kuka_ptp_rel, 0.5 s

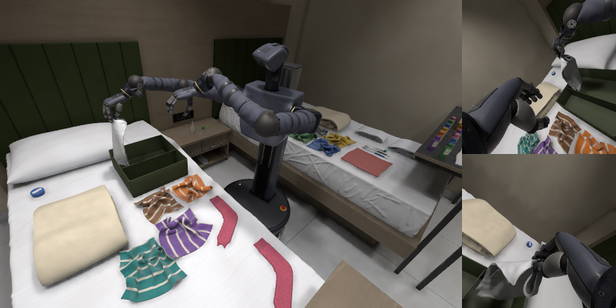R joints 79 79 -64 82 72 -54 17, 601 -574 926, 25 -6 -97, 94 -21 26, 0, tips 13 39 124, 22 51 126, 2 50 128, -13 47 122, -28 49 110. L joints 101 -7 -69 89 59 -79 55, 456 -237 1032, 19 -17 -97, -72 65 -25, 43, tips 15 -18 124, 21 -75 126, 4 -76 125, -13 -76 122, -27 -78 110. Torso joints 519. Base. Camera 1055 478 1437, -68 -47 -56, -60 79 7

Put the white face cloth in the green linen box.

R: PTP_REL {A1 -2.47, A2 -2.92, A3 -0.82, A4 -4.58, A5 -0.39, A6 3.99, A7 -1.19}
L: GRIP(42.6)
